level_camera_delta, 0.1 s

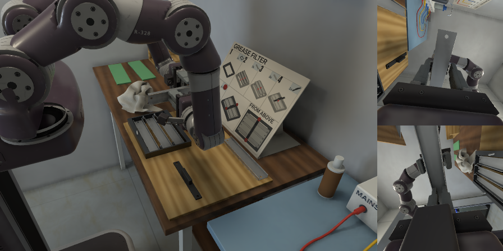R -44 399 748, -43 0 90, 0 100 0, 13. L 6 399 796, 42 0 -91, 0 -100 0, 47. Base. Camera 613, 0 56 83, 100 0 0

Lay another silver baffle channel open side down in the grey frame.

R500500500500500500503 L500500500500500500479 B500500500
